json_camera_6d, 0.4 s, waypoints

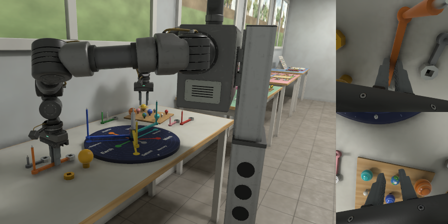R -143 -53 1514, -3 97 26, -100 -2 -6, 26. L -422 185 972, -3 97 26, -83 -17 53, 11. Base. Camera 469, 3 -96 -26
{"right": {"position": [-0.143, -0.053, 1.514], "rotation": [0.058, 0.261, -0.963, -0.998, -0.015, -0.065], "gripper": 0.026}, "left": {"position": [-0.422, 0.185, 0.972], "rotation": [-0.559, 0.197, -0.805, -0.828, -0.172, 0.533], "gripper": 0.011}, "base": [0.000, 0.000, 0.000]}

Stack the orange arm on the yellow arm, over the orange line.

{"right": {"position": [-0.142, -0.053, 1.514], "rotation": [0.060, 0.264, -0.963, -0.998, -0.015, -0.066], "gripper": 0.026}, "left": {"position": [-0.357, 0.069, 1.033], "rotation": [-0.872, 0.100, -0.479, -0.488, -0.245, 0.838], "gripper": 0.000}, "base": [0.000, 0.000, 0.000]}
